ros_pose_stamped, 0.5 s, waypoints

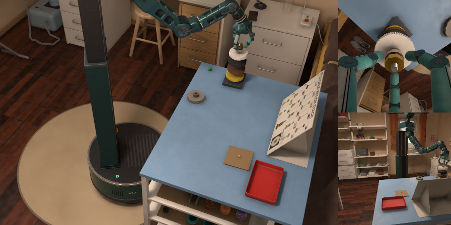R 636 11 250, 1 -1 -100, -98 22 -1, 47, tips 0 -32 153, 27 16 152, -28 16 152. Base. Camera 2 -1736 1545, 10 70 -70, 99 -14 1
pose: {position: {x: 0.6358, y: 0.0108, z: 0.2503}, orientation: {x: -0.624, y: 0.781, z: -0.004, w: 0.001}}
gripper: {position: 0.0471}
thumb: {thumb_x: 0.0000, thumb_y: -0.0320, thumb_z: 0.1525}
index: {index_x: 0.0273, index_y: 0.0158, index_z: 0.1520}
middle: {middle_x: -0.0277, middle_y: 0.0160, middle_z: 0.1524}
base: {forward: 0.0000, left: 0.0000, turn_left: 0.000}

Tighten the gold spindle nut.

pose: {position: {x: 0.6355, y: 0.0107, z: 0.2504}, orientation: {x: -0.609, y: 0.793, z: 0.000, w: 0.000}}
gripper: {position: 0.0174}
thumb: {thumb_x: 0.0000, thumb_y: -0.0204, thumb_z: 0.1522}
index: {index_x: 0.0175, index_y: 0.0099, index_z: 0.1517}
middle: {middle_x: -0.0168, middle_y: 0.0097, middle_z: 0.1525}
